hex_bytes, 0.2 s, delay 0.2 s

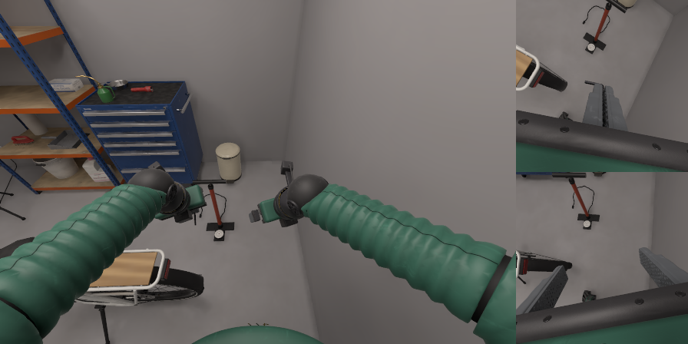R 41 488 336, -17 87 47, 94 0 34, 109. L -190 490 347, -4 88 47, 94 -12 31, 3. Base. Head 0 44. Camera 1626, 0 70 72, 100 0 0

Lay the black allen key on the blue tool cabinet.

7FF8057FF8077FD8040167FE8047FD8077FC803FF99E17957EC800800
